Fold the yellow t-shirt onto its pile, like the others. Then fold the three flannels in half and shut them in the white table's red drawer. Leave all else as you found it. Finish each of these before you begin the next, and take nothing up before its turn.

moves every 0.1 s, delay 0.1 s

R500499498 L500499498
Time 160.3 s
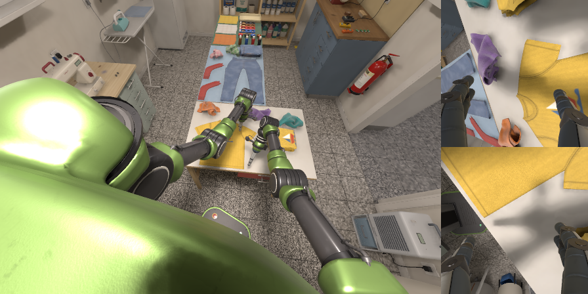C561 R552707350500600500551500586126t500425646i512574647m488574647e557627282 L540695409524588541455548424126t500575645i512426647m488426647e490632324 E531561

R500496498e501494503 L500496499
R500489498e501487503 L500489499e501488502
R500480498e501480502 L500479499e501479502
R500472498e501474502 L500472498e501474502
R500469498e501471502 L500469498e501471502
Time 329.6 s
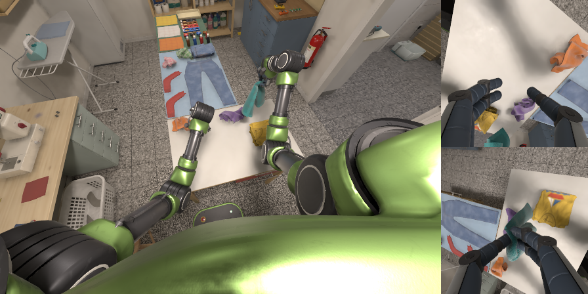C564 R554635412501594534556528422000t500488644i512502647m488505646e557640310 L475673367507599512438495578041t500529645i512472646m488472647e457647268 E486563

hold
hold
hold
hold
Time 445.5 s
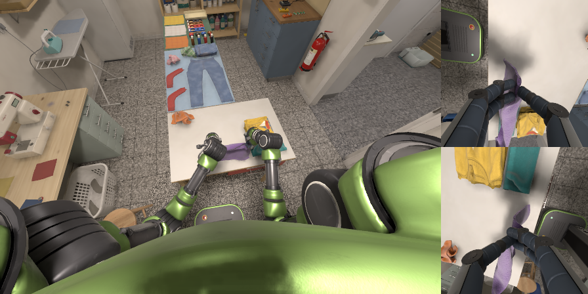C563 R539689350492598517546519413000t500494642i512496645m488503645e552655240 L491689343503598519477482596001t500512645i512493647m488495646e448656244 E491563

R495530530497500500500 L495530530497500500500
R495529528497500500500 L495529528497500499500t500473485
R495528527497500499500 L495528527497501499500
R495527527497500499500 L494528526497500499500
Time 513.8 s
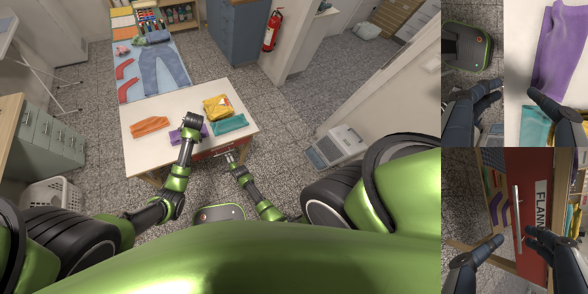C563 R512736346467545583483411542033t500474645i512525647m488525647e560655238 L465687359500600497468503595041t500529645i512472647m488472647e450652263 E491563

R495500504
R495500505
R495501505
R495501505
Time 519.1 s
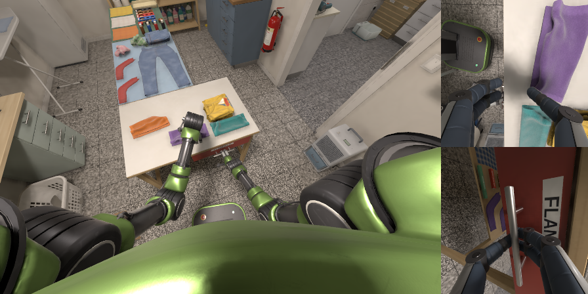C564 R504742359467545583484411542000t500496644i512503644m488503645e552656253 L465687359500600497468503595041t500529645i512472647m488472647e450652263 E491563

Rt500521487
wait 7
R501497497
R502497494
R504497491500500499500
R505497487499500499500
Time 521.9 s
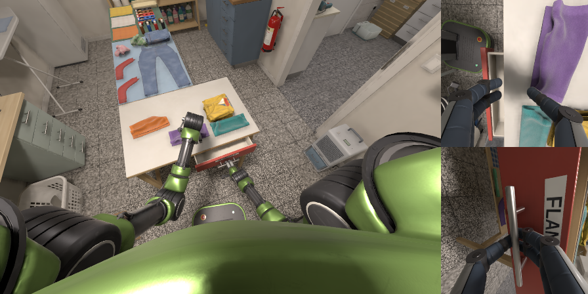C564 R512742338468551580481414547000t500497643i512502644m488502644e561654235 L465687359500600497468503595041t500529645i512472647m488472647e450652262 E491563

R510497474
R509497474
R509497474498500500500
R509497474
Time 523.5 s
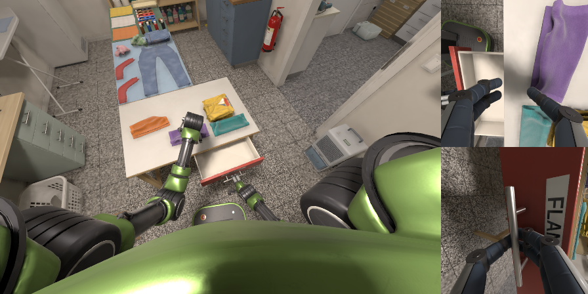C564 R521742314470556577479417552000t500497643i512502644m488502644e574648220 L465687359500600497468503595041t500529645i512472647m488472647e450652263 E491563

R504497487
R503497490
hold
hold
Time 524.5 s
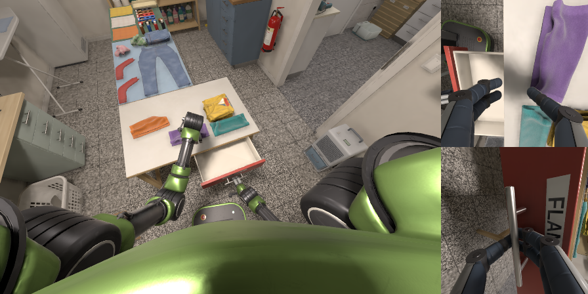C564 R523742310470558576479418553000t500497643i512502644m488502644e576646218 L465687359500600497468503595041t500529645i512472647m488472647e450652263 E491563

R503497489498500499500
R503497489498500499500
R504497488498500499500
R504497488498500499500
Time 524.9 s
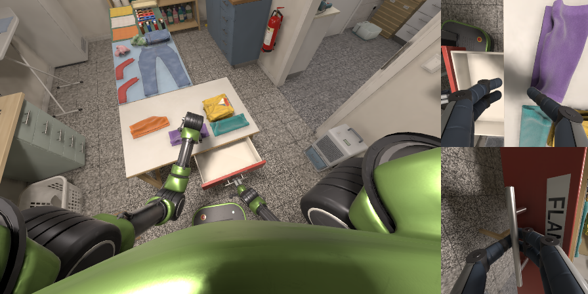C564 R524742308471559575478420555000t500497643i512502644m488502644e577646217 L465687359500600497468503595041t500529645i512472647m488472647e450652263 E491563

R503497488
R503497489498500499500
R503497489
R503497489498500499500
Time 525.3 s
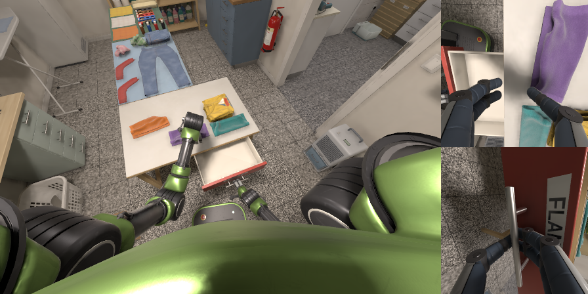C564 R525742305471561574477421557000t500497643i512502644m488502644e578645216 L465687359500600497468503595041t500529645i512472647m488472647e450652263 E491563

R504497488498500499500
R504497488498500499500
R504497488498500499500
R503497488498500499500
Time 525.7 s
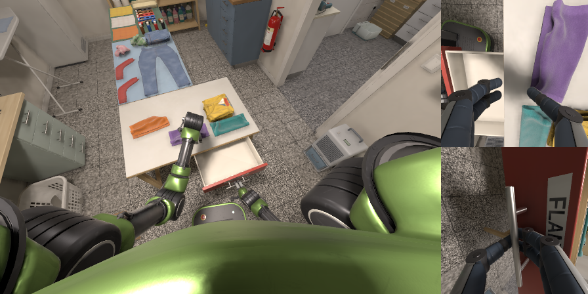C564 R526742303472563573477422558000t500497643i512502644m488502644e580644216 L465687359500600497468503595041t500529645i512472647m488472647e450652263 E491563

R503497489
R503497489498500500500
R503497489498500500500
R504496488498500499500
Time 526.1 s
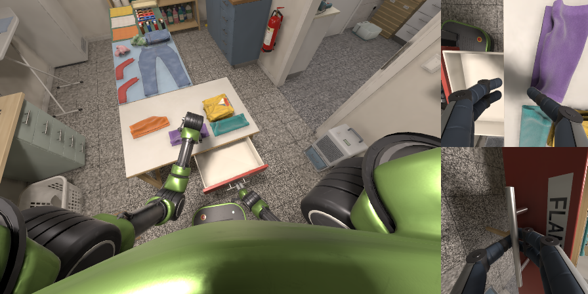C564 R526742301472564571476423560000t500497643i512502644m488502644e581643215 L465687359500600497468503595041t500529645i512472647m488472647e450652263 E491563

R504496488498500499500
R503497488498500499500
R503497489498500499500
R503497489498500499500
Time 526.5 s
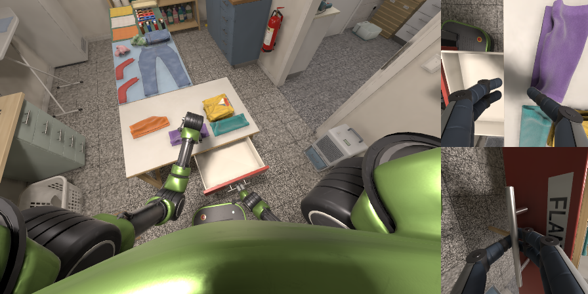C564 R528742299472566570476425561000t500497643i512502644m488502644e582643214 L465687359500600497468503595041t500529645i512472647m488472647e450652263 E491563

R503496488498500499500
R503496488498500499500
R503496488498500499500
R503496489498500500500
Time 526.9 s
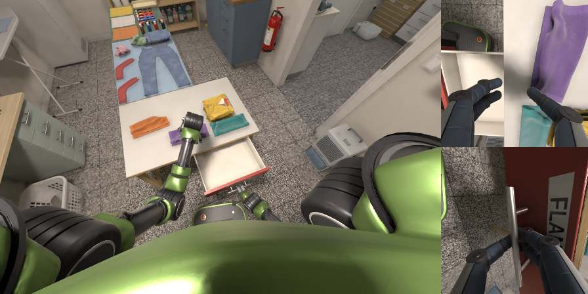C564 R528742296473568569475426563000t500497643i512502644m488501644e584642214 L465687359500600497468503595041t500529645i512472647m488472647e450652263 E491563

R503497489498500500500
R503496489498500499500
R503496489498500499500
R503496489498500499500
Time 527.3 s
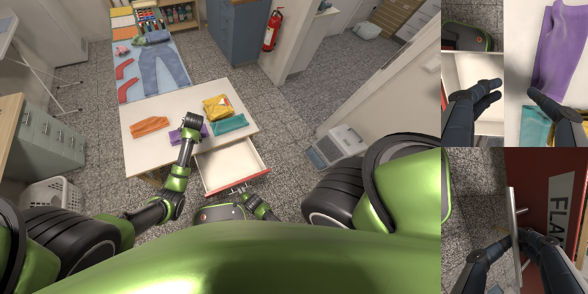C564 R529742294473569567475428564000t500497643i512502644m488501644e585641214 L465687359500600497468503595041t500529645i512472647m488472647e450652263 E491563

R503496490
hold
R501496494499500500500
hold
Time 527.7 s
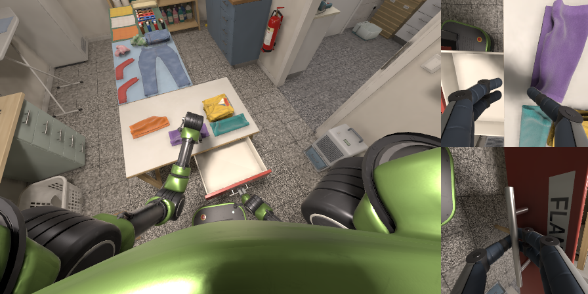C564 R530742292474570566474429565000t500497643i512502644m488501644e587640214 L465687359500600497468503595041t500529645i512472647m488472647e450652263 E491563

hold
hold
R499499499
hold
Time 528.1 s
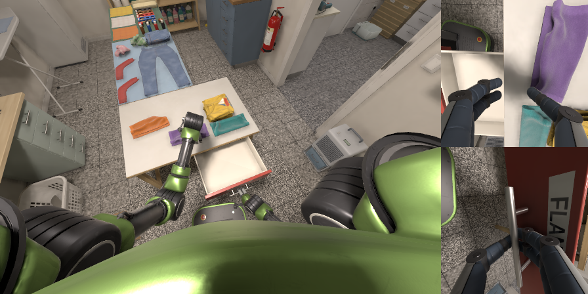C564 R530742292474571566474429566000t500497643i512502644m488501644e586640213 L465687359500600497468503595041t500529645i512472647m488472647e450652263 E491563

hold
Rm500485492
hold
R499499499
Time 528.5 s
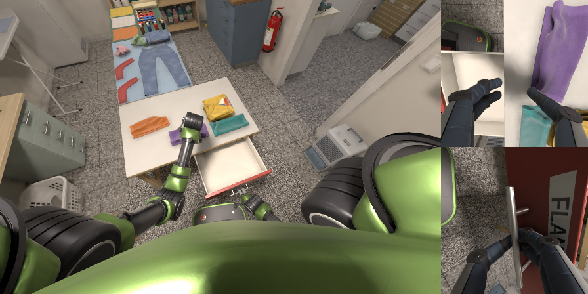C563 R530743292474571566474429566000t500498643i512501644m488501644e586641214 L465687359500600497468503595041t500529645i512472647m488472647e450652263 E491563

hold
R499499499m500486492
Rt500519487
Ri500487492
R500499499t500518487m500487492
hold
Ri500488493
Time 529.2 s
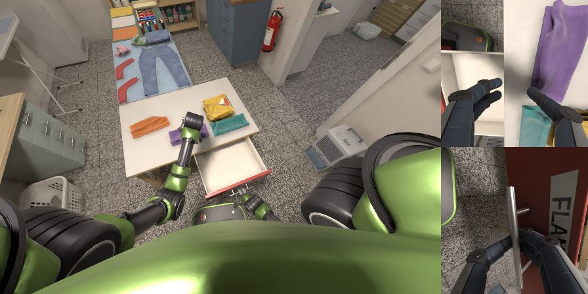C563 R530743292474571566474429566000t500498642i512501643m488501644e585641214 L465687359500600497468503595041t500529645i512472647m488472647e450652263 E491563

Rt500511493i500494497m500494496
R500496497t500498500i500503501m500504501
R500495496t500487502i500512503m500513503
R500495496t500479502i500521503m500521503
Rt500472502i500527503m500527503
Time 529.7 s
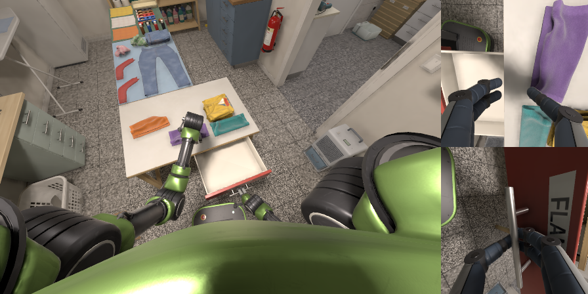C563 R530742292474571566475429566000t500494643i512504644m488505645e586641214 L465687359500600497468503595041t500529645i512472647m488472647e450652263 E491563

Rt500480501m500520501
Rt500489501i500514501m500514501
Ri500511500m500511500
Rt500500501
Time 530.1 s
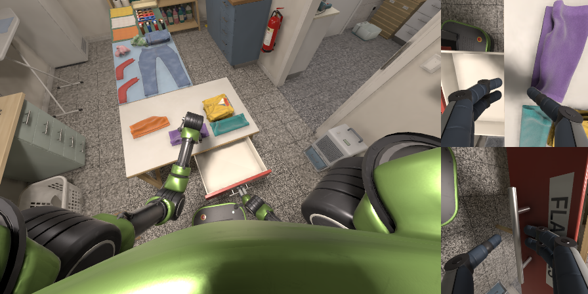C563 R531742291474571565474430566039t500469645i512525647m488525647e587640214 L465687360500600497468503595041t500529645i512472647m488472647e450652264 E491563

Ri500509500
R497498503t500501500m500508500
Rt500501500
Rt500501500
R497498503t500501500m500506501
R497497503t500501500
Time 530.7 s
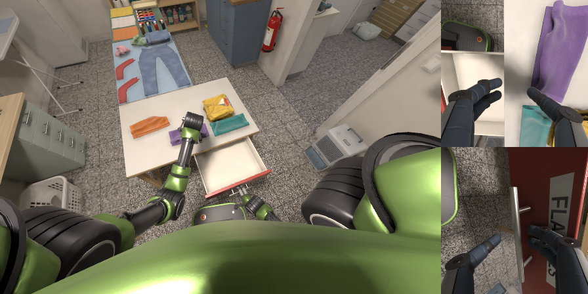C563 R531742291474571566474429566042t500469645i512528646m488528646e588640214 L465687359500600497468503595041t500529645i512472647m488472647e450652264 E491563

R497496502
R498495501
R499493498
R500490495i500506501
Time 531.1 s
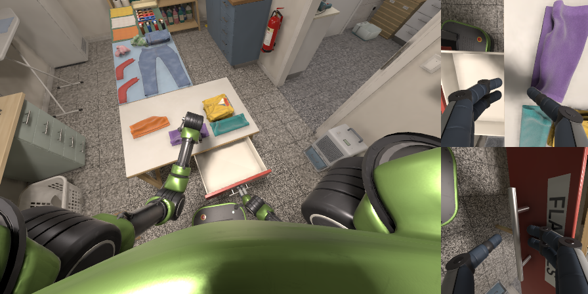C563 R531741291474571566474429566042t500470645i512529646m488529646e588640214 L465687359500600497468503595041t500529645i512472647m488472647e450652264 E491563

R502488492m500505501
R503486489m500503501
R505486487i500500501m500499500
R504486487i500496500m500496500
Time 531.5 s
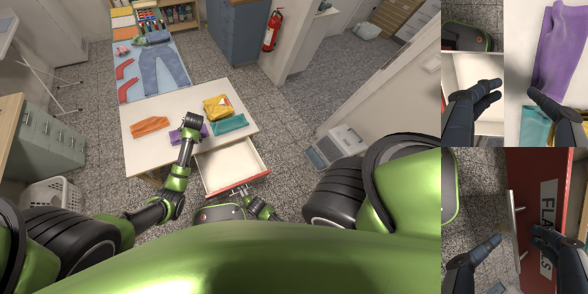C563 R532737288474571566474429566047t500470645i512534647m488534647e592638214 L465687359500600497468503595041t500529645i512472647m488472647e450652263 E491563

R505487487i500495500m500495500
R503486490
R502480494500503500500
R499473500500506502500
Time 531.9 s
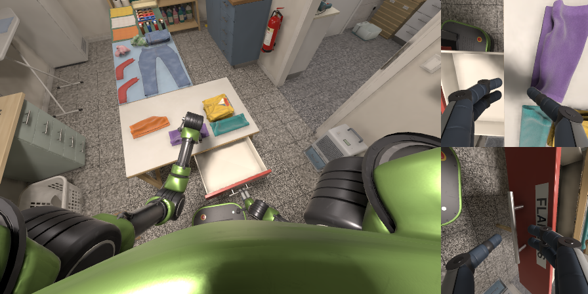C563 R533733285474571566475429566042t500470645i512530647m488529647e601634218 L465687359500600497468503595041t500529645i512472647m488472647e450652263 E491563

R497470504501510503500
R496470507501511503500
R495471508501512503500
R496473510500513504500
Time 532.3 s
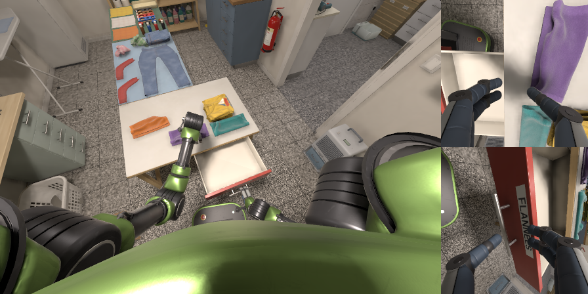C563 R532724286479570568483429568042t500470645i512529647m488529647e606632220 L465687359500600497468503595041t500529645i512472647m488472647e450652263 E491563

R496474510500515504500
R496475511500515504500
R495475512501516505500
R496476513501516505500
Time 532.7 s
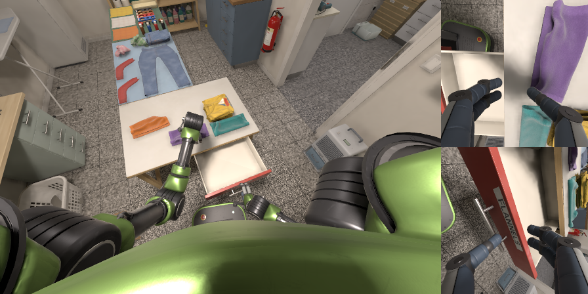C563 R531716290486569571497428570042t500470645i512529647m488529647e605632218 L465687359500600497468503595041t500529645i512472647m488472647e450652263 E491563

R496477514501517505500
R496478515500518505500
R496478517500519506500
R497479518500519506500
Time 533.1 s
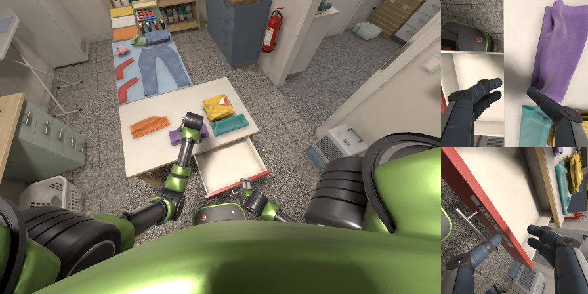C563 R530708295496569573515428568042t500470645i512529647m488529647e602633217 L465687359500600497468503595041t500529645i512472647m488472647e450652263 E491563

R497480519500520506500
R497482520500520506500
R498483521500521507500
R498485522500521507500
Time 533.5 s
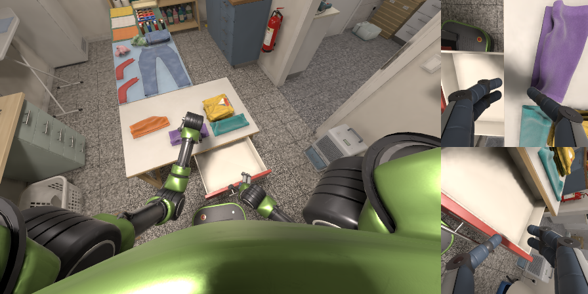C563 R530702301507569572534430563042t500470645i512529647m488529647e596636215 L465687359500600497468503595041t500529645i512472647m488472647e450652263 E491563

R498486523500522508500
R498487524500522508500
R498488526500522508500
R499490527499522508500
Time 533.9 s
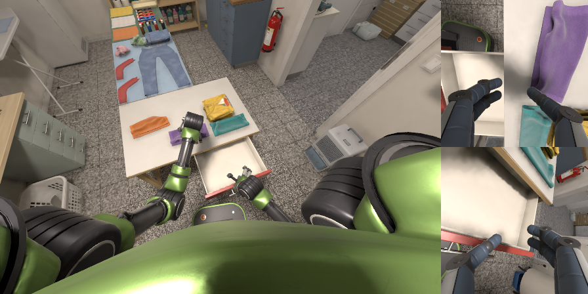C563 R530698309518570569554434553042t500470645i512529647m488529647e587641215 L465687359500600497468503595041t500529645i512472647m488472647e450652263 E491563

R499492528499523508500
R499493530499523508500
R499494531499523509500
R500495532499523509500 L500499499
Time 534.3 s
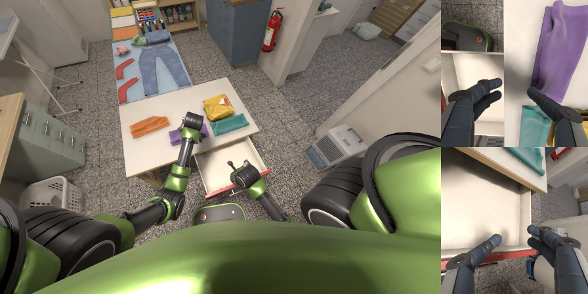C563 R530696318528573562571441538042t500470645i512529647m488529647e577646219 L465687359500600497468503595041t500529645i512472647m488472647e450652263 E491563

R500497533499523510500 L502499500
R501498533499523510500 L504499502501500500500
R501499534499523510500 L507500504
R501500535499523510500 L508500505502499500500
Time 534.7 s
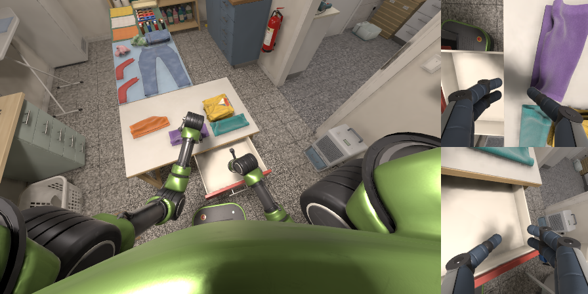C563 R530695328535578552584450519042t500470645i512529647m488529647e568651226 L466687360500600497468503595041t500529645i512472647m488472647e450652264 E491563

R501501536500523510500 L509500505
R501501536499523510500 L510501505502499501500
R502502536499522511500 L511501506
R502502537499522511500 L511501506502500501500
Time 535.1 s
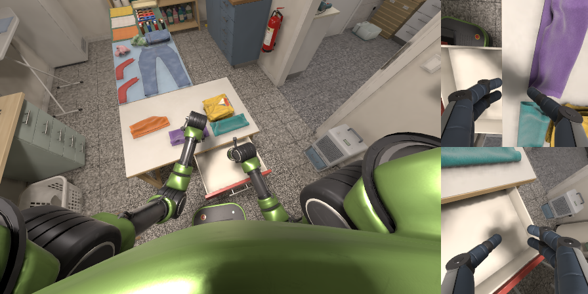C563 R530696339538582542591460496042t500470645i512529647m488529647e560654236 L469687362500600499467501595041t500529645i512472647m488472647e451651265 E491563

R503503537499522511500 L512501507502499500500
R503503537499522511500 L513501508503499500500
R504503536500521511500 L514502508
R504502536500520511500 L514502508503499501500
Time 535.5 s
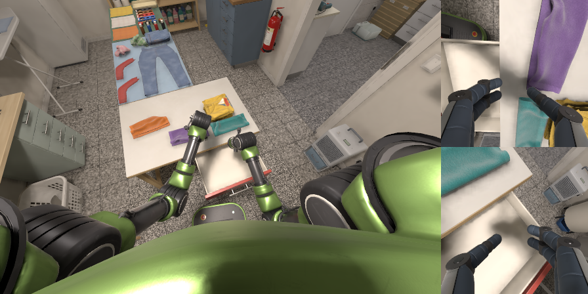C564 R531697351537588531592471474042t500470645i512529647m488529647e554656247 L473688364499600501467499594041t500529645i512472647m488472647e453651266 E491563

R505502536500520511500 L514503509
R505502535499520511500 L514503509503499501500
R505502535499519511500 L515503510
R506501534500518511500 L516503509503499500500
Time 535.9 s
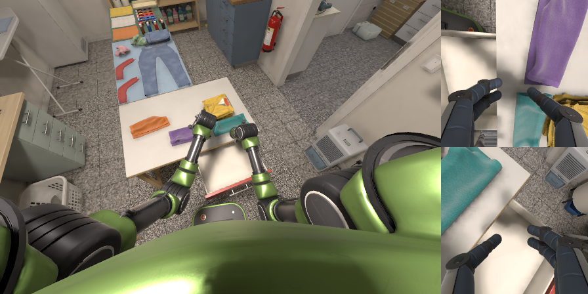C564 R533698363532592523587481454042t500470645i512529647m488529647e551656257 L477689367498600504466496594041t500529645i512472647m488472647e455650269 E491563

R506501533500518511500 L515503510503499500500
R507500531500517511500 L515503509503499500500
R507499530500517510500 L515503509
R508499530500516510500 L515504509502499501500
